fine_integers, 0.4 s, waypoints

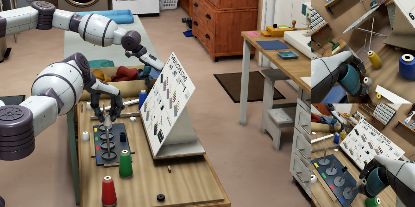R 615 -124 195, 0 0 -100, 94 34 0, 18, tips 22 38 153, 34 77 155, 9 77 155. L 879 418 78, 0 0 -100, -95 30 0, 39, tips 21 -28 153, 33 -88 155, 9 -88 154. Base. Camera 563 -1747 971, 13 90 -41, 99 -15 -2
61506,-12362,19519,-18043,-25663,-41,1819,2171,3803,15288,3364,7661,15485,852,7664,15475,87882,41816,7788,-18612,25297,-56,3925,2085,-2816,15302,3332,-8810,15452,887,-8753,15446,0,0,0

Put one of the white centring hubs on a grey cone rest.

61295,-12140,18719,-17976,-25736,-59,406,2252,4797,15059,3267,7080,15326,828,7043,15238,87894,41761,7925,-18606,25292,-57,3930,2090,-2815,15298,3330,-8751,15442,889,-8748,15450,6,-30,-1
